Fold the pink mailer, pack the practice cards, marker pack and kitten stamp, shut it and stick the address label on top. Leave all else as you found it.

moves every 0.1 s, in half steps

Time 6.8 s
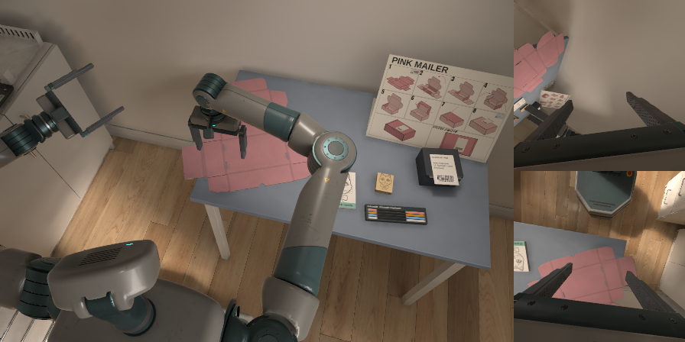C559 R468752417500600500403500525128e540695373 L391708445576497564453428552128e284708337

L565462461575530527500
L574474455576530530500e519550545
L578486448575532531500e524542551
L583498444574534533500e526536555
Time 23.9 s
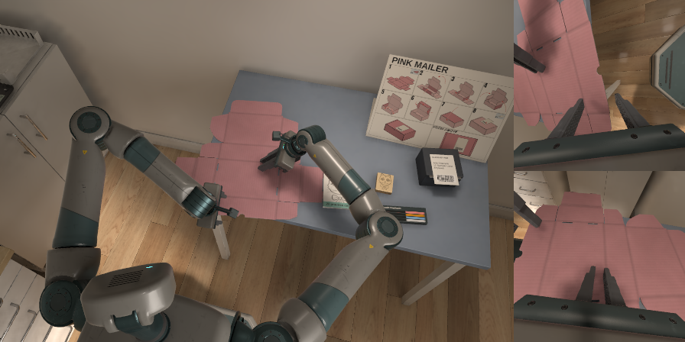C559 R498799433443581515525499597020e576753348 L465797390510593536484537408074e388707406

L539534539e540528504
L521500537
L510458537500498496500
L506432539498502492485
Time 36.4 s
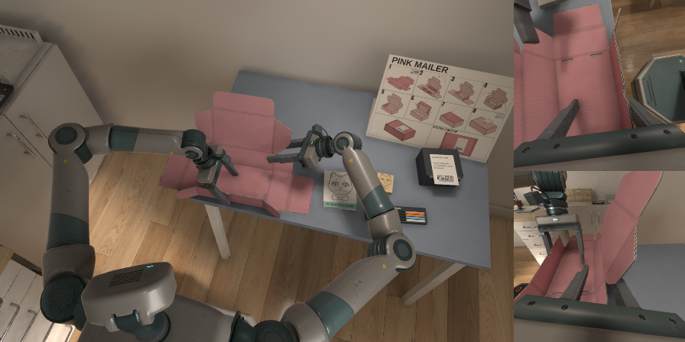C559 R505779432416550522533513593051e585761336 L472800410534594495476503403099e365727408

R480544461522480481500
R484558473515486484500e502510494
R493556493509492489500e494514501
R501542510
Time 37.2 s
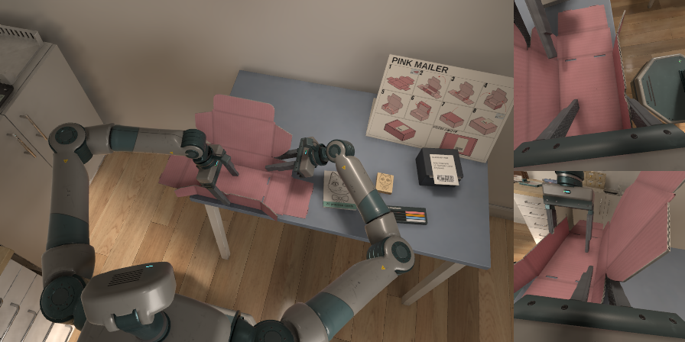C559 R503790429419555520524500597030e585764335 L472800410534594494475503403100e365727408

R498500499
R498500499498500499470
hold
hold
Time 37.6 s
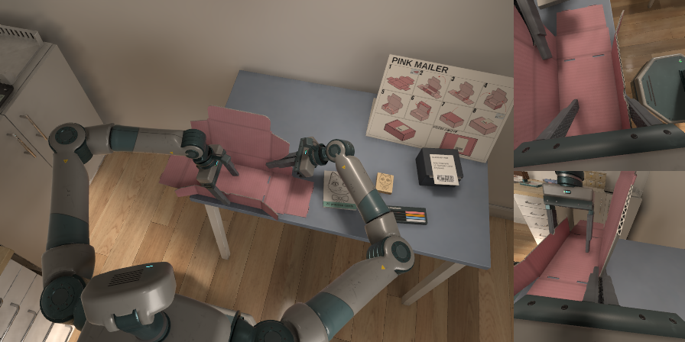C559 R503790429419556520524500597003e585764336 L472800410534594494475503403099e365727408

hold
hold
hold
L499492497
L494466494504500498500
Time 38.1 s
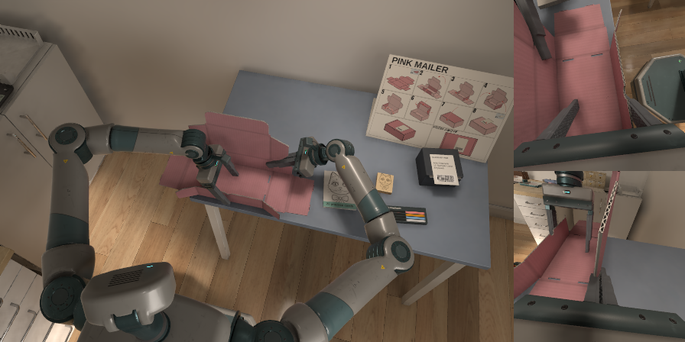C559 R503790429419556520524501597002e584764336 L472800410534594494475503403099e365727408

L466456478501500487500
L436454463496500473500
R500508500 L407468457491500466500
R498514499 L392478461487500461500
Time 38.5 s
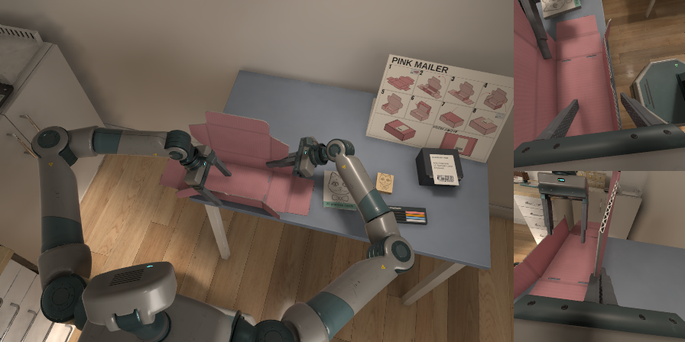C559 R503790429419556520524501597002e585764336 L464794406544590493476504403100e350728404

L385482476487500461500e323558417
L382484488485502460500e325556402
L381486500485502460500
L381486507485502460460
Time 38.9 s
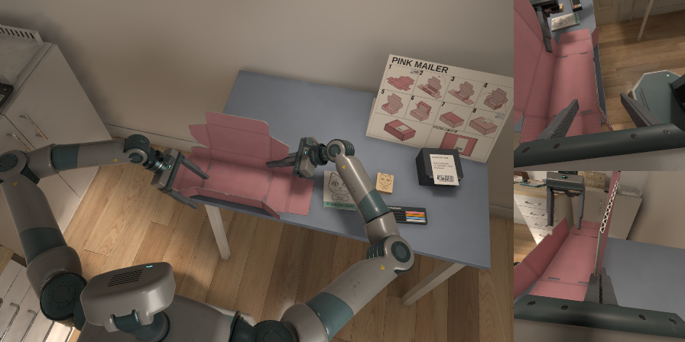C559 R503790429419556520524500597002e585764336 L446791403562577487476503403100e322737390

L381486511485500460460
L380486513487500461464
L379486515487500461500
L385486509489502462460
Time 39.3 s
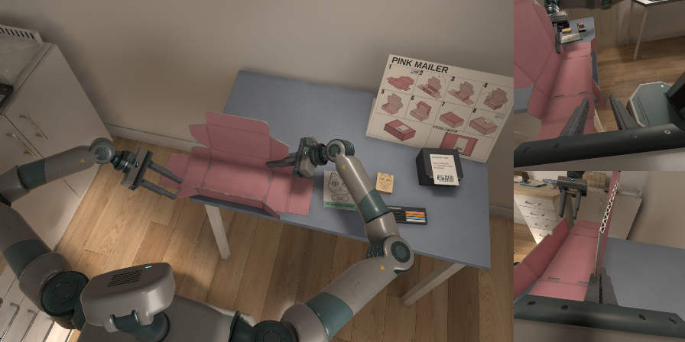C559 R503790429419556520524500597002e585764336 L426789405577561481476501403050e303744371

L410492488492502471460
L442500458496502483480
L473506435
L496512429498500499500
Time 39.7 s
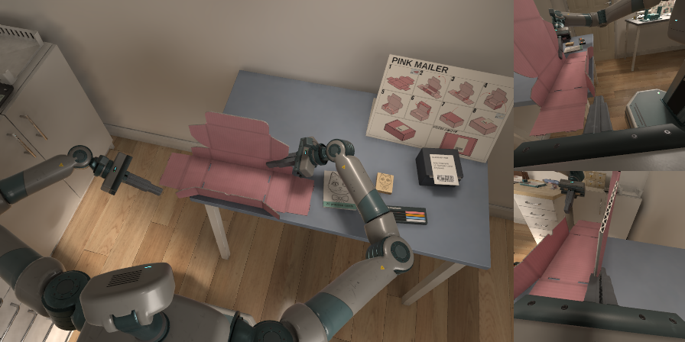C559 R503790429419556520524500597002e585764336 L415788402584550479476501403000e294745359

L526516441e495496492
L551518461
L571518479
L579514489
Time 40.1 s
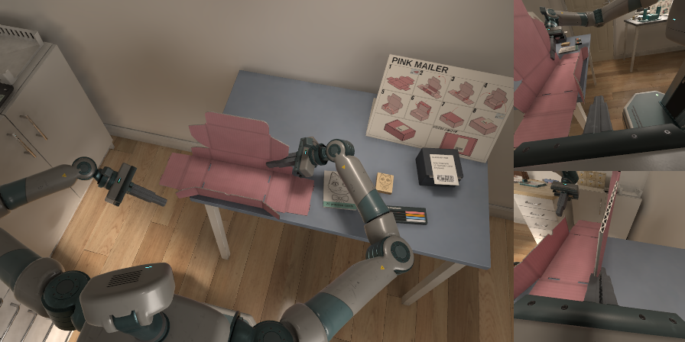C559 R503790429419556520524500597002e584764336 L420792393584550479476500403000e295745359

L560510496
L535504497
hold
hold
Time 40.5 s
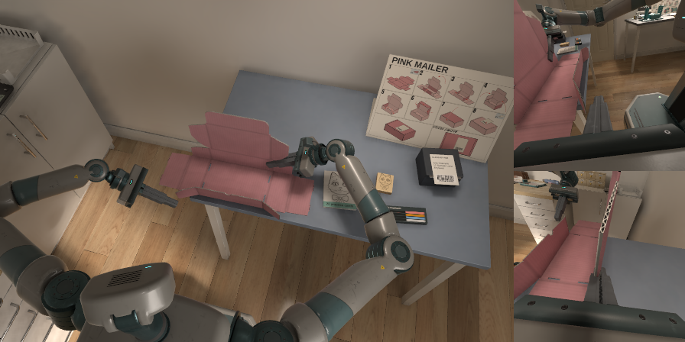C559 R503790429419556520524501597002e584764336 L428793392584550479476500403000e298747365

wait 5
L502500501
hold
hold
hold
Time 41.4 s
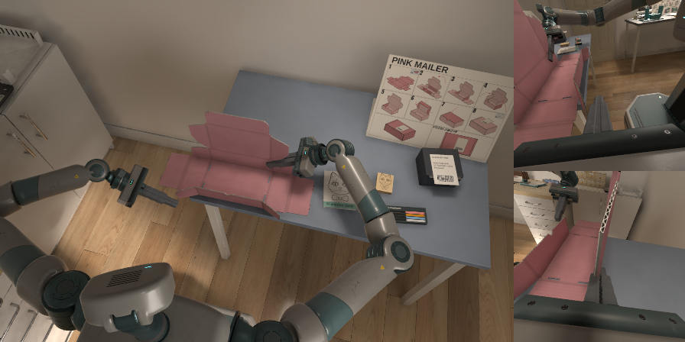C559 R503790429419556520524500597002e584764336 L428793393584550479476500403000e298747365

L508498524
L515498547
L523498567
L525500573500500500540
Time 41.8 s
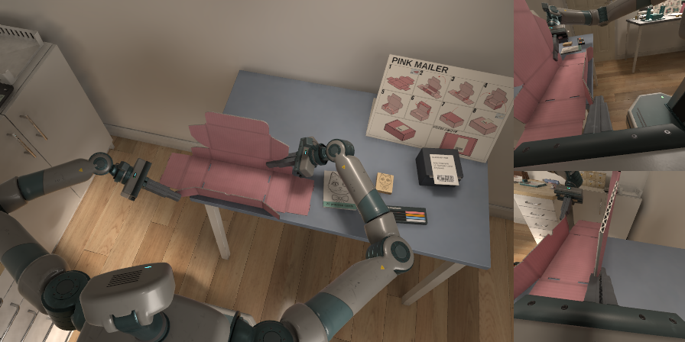C559 R503790429419556520524500597002e584764336 L430793400584550479475500403000e301749368

L523498567500500500540
L524498558502500501540
L532500539502498501536e532504535
L546498520e536500537
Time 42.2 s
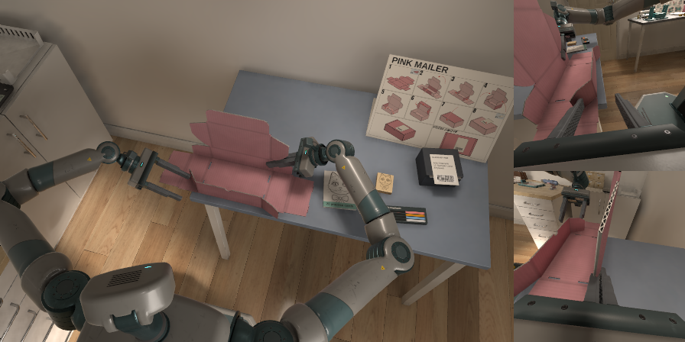C559 R503790429419555521525500597003e585764335 L434793409584550478475500403075e307750375

L563498505e541502540
L579498491500500500500e549504546
L589500483e554504549
L591500477500500500480e559502549
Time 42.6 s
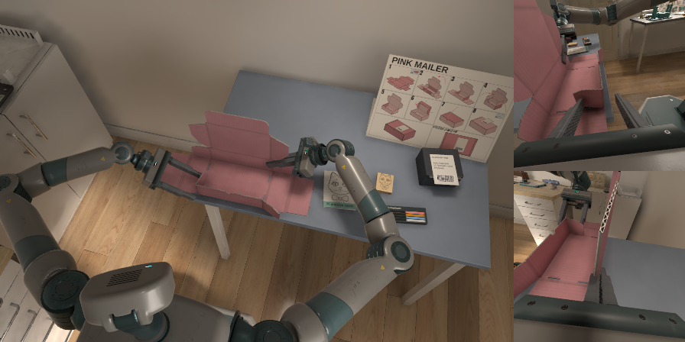C559 R503790429419555520524500597002e584764336 L446793408584550479476499403075e314750382

L572500480e544500538
L547498483501500498460e532502525
L522498484501500498475
L508498484
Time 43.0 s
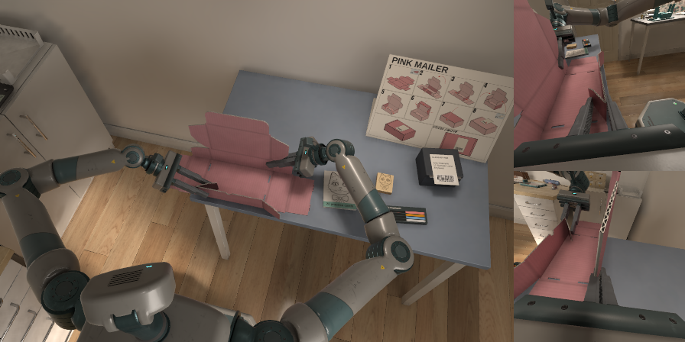C559 R503790429419555520524500597002e584764336 L454793405584550479476500403030e319750386

L501498487500500500500
hold
hold
L501500498500500500490
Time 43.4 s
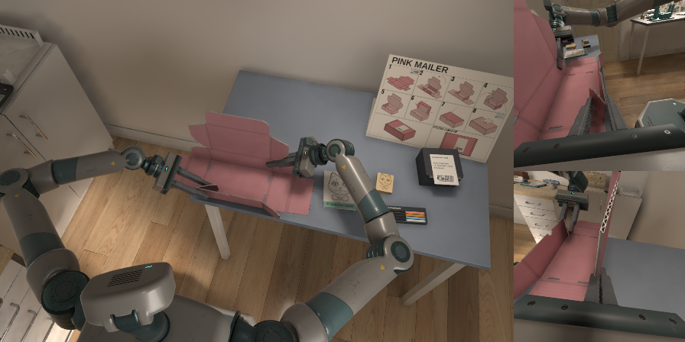C559 R503790429419555520524500597002e584764336 L454793404584550479476500403020e319750386

L500500500500500500490
L500500500500500500491
hold
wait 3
L497500505
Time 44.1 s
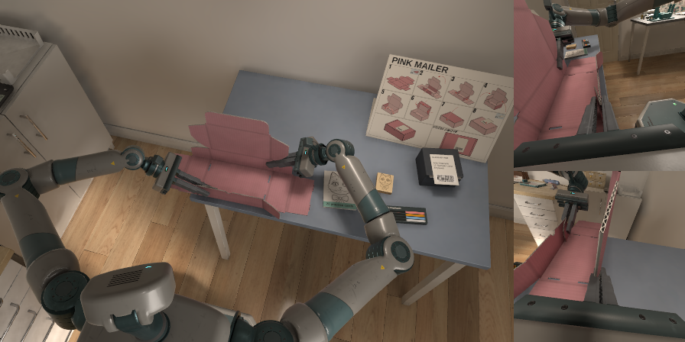C559 R503790429419555520524500597002e584764336 L454793404584550479476500403011e319750386

L490498512500500500540
L469490523500500500540
L443478530500500500540
L413466532500500500522
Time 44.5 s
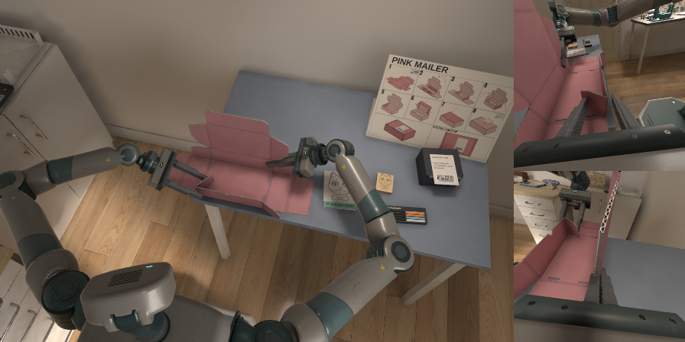C559 R503790429419555520524500597002e584764336 L448791408584550479476500403069e317750384

L394460536
L393466562e461484465
L407478590500500500460
L430488617500500500460
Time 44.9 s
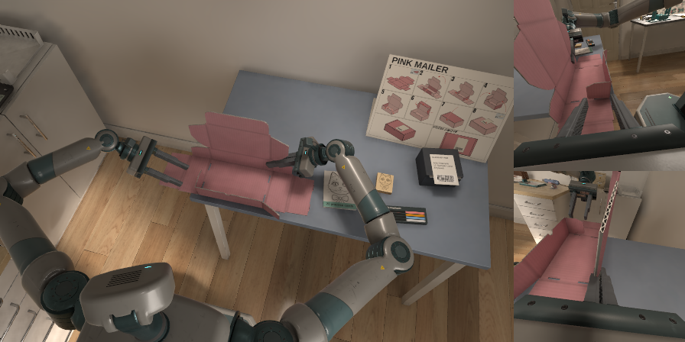C559 R503790429419555520524500597002e585764336 L432786418584550479476500403040e310748378

L450498630500500500460
L474504637500500500471
L496512640
L523518638e607514581
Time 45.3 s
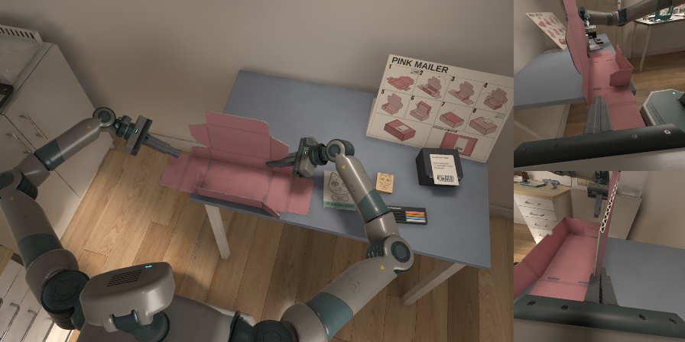C559 R503790429419556520524500597002e585764336 L427787440584549479476500403000e317750385

L546526625e617514580
L577530576e604514567
L598532525
L584524495
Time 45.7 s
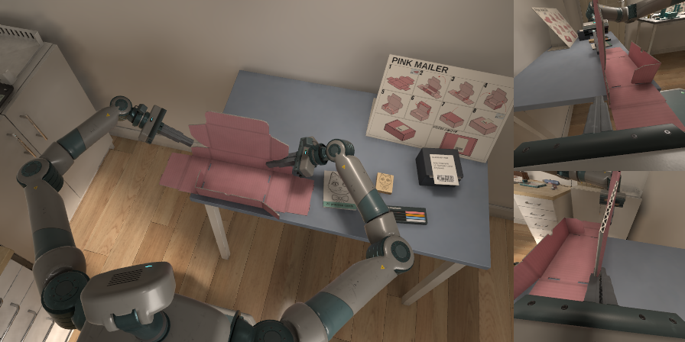C559 R503790429419555520524500597002e585764336 L438792452584549478475500403000e333752395

hold
hold
hold
hold
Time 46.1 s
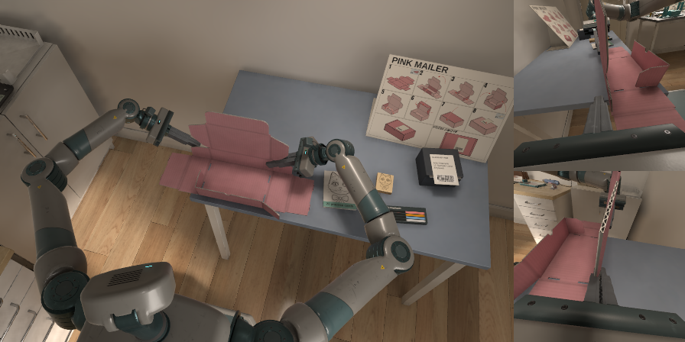C559 R503790429419556520524500597002e585764336 L442793451584550479476500403000e335753396

hold
L499500483
L497498467500500500540
L494498453500500500540
L497498448500502500540
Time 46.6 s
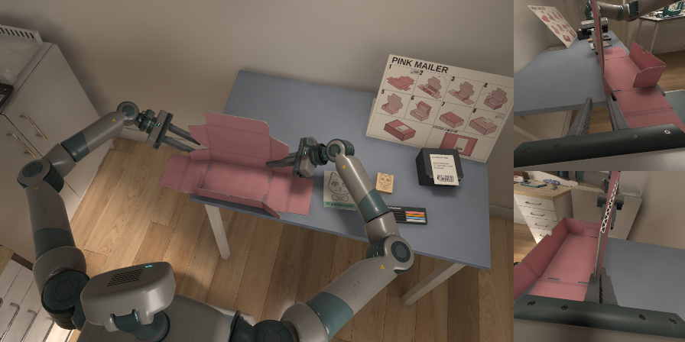C559 R503790429419555519523500597002e584764336 L442793447584550480476500403040e332753395

L510500454500502500535
L530500460
L553500465
L574500467
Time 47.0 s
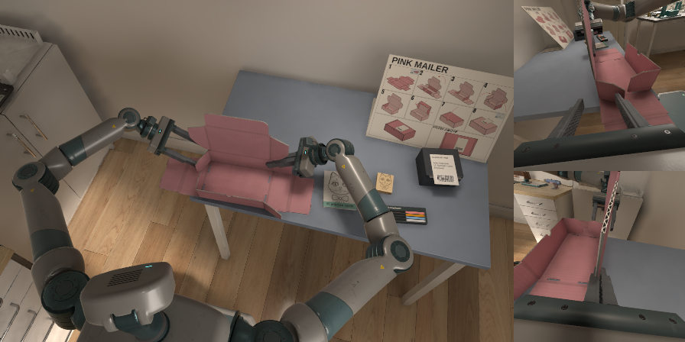C559 R503790429419556519523500597003e584764336 L446793441584550479475500403075e330753393

L588498471e543496525
L590498475500500500480
L571498482
L549498491500500500460
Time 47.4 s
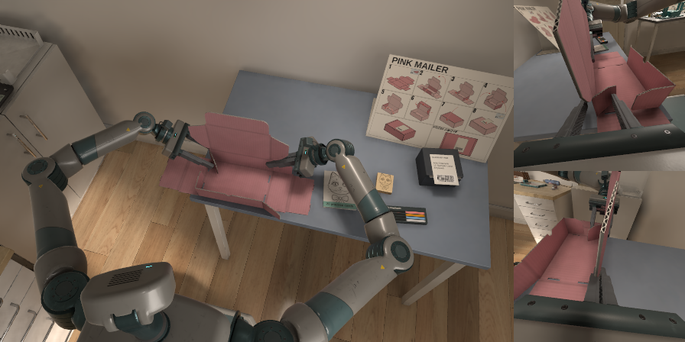C559 R503790429419555520524500597002e584764336 L459793436584550478475500403055e337753397

L527498503500498500475
L513498509
hold
hold
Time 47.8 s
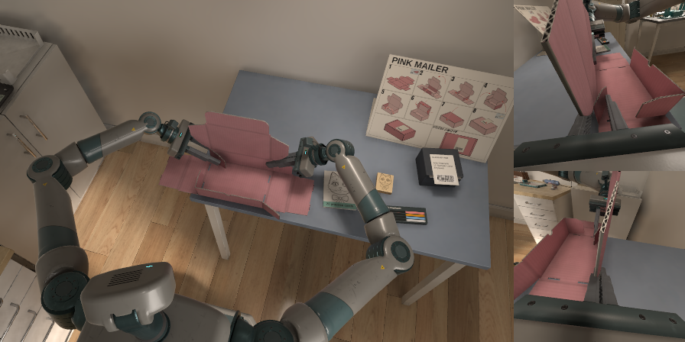C559 R503790429419555520524500597002e584764336 L462793437584550479476500403030e339753399

L501498503
L502498501500500500483
hold
hold
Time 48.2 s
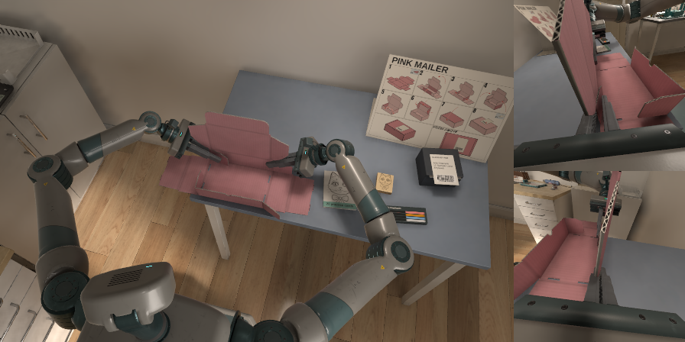C559 R503790429419555520524500597002e584764336 L462793438584550479476500403013e340753399

hold
L493500496
L484498492500500500540
L459490493500500500540
L435480498500500500540
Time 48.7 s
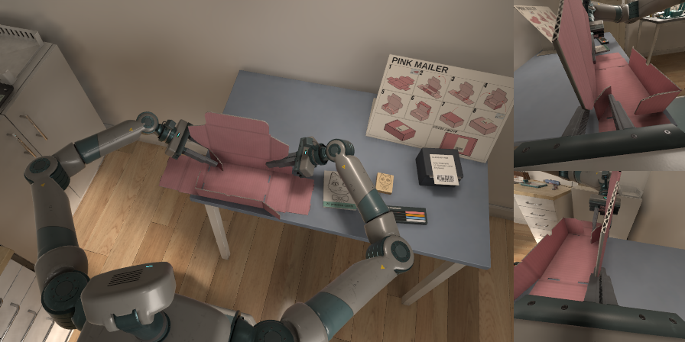C559 R503790429419555519524500597002e584764336 L459792437584550479476500403054e338752398

L407468512500500500527
L389460521503502499460
L384460525514508500460
L391464525531518501460e453478473
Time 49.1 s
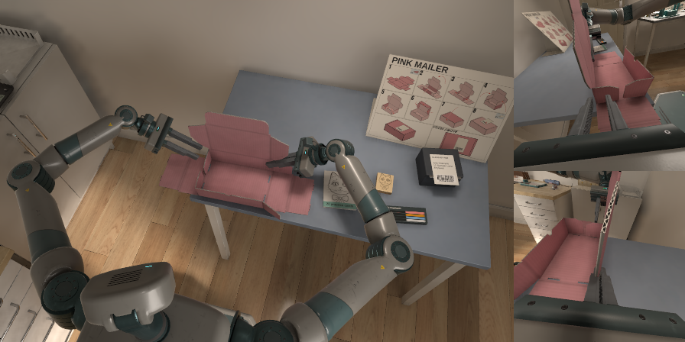C559 R503790429419555520524500597002e584764336 L442786440584551480474504404030e328750393

L404472519552528500470e462478478
L416478515568536501500e463482476
L421486509577542502500e461486472
L422490502580544501500e457490467
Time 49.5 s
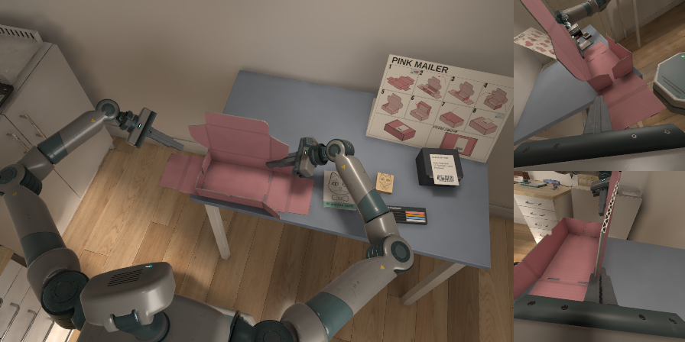C559 R503790429419555520524500597002e584764336 L428783442580558484456537418000e321747388

R501506498 L424494496582544502500
R501500498 L424496492583544501500
R503494499502502504500 L427500489583544501500
R506490499503502509500 L427502484583544501500
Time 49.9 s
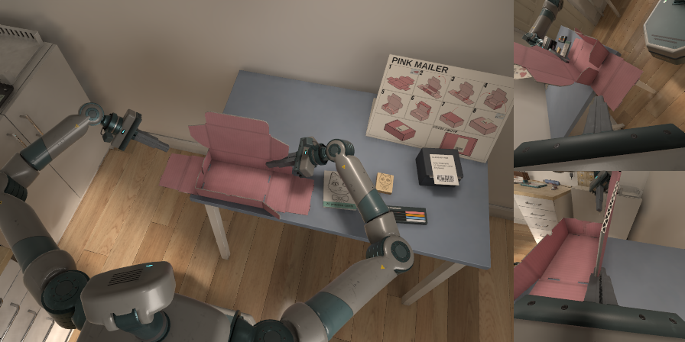C559 R503790429419555520524501597002e585764336 L416783442577564493441567456000e312746381

R508486498505502515500 L431512482584544502500
R509482497505500518500 L438524482582542502500
R509482497507500519500 L463548483573538502500
R509486497505500518500 L491566487558532502500e476516468
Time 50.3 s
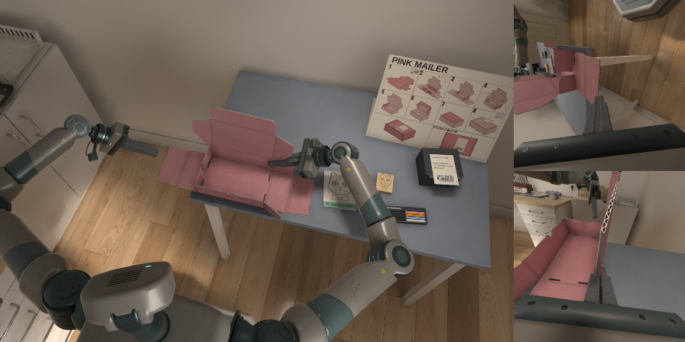C559 R504787429414547521524500597002e585767333 L407788439576565505435576502000e303748370

L505556492539522502500e493516488
R506494499 L506534494
R501496498502500504500
hold
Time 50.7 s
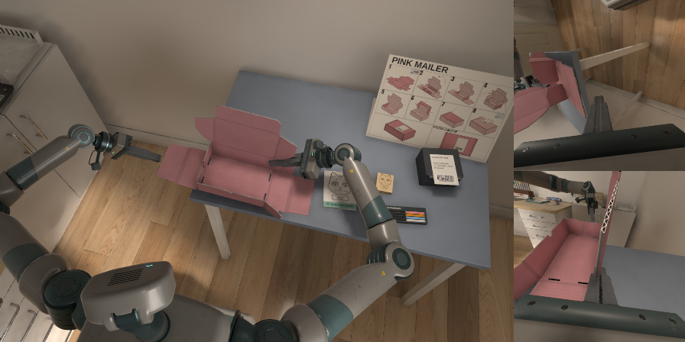C559 R505787429413544522524501597002e585769332 L408794438576565508435574516000e301749368

hold
hold
L519510500
L538520500
L551530502
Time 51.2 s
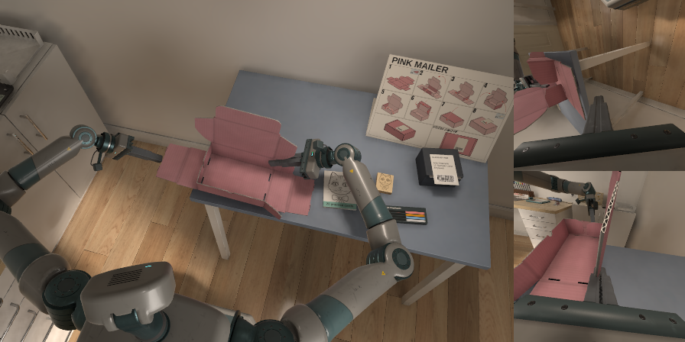C559 R505787429413544521524501597002e585769332 L410795439576565507435574516000e302750369

R501500498 L554524501
R498504499500500496500 L551482502
R496512500499500490500 L548432507500500500520
R493516500499500487500 L556396510
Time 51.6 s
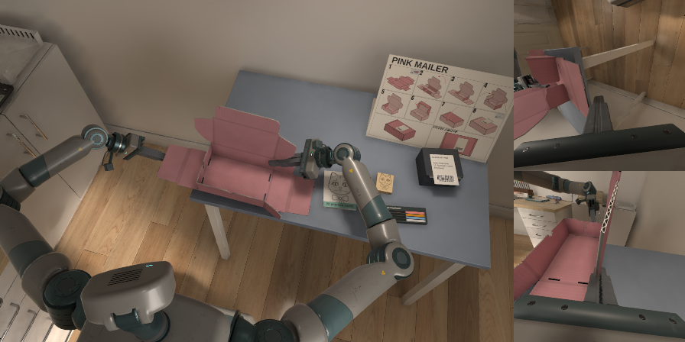C559 R505787429414546521524501597002e585768333 L418795439576565507435574516012e306751374

R491520499498500484500 L567390510500500500540e545462552
R491520499498498484500 L593406503500500500535
R491522499496498483500 L614430492501498498532
L629470481508488491500
